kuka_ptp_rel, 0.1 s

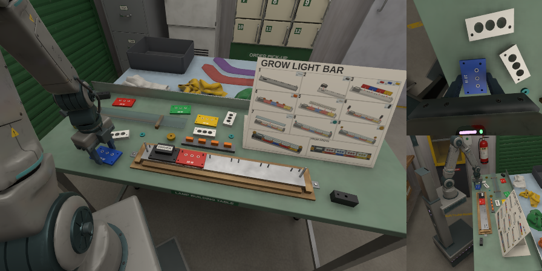R joints 16 19 2 140 -1 22 -56, 375 -77 18, 1 1 -100, 68 -74 0, 55. Torso joints 494. Base. Camera -132 -162 509, 62 -35 -71, -48 -88 1

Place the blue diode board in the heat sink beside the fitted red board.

PTP_REL {A1 1.15, A2 -2.72, A3 0.12, A4 -0.07, A5 0.24, A6 2.78, A7 -1.23}
GRIP(45.0)
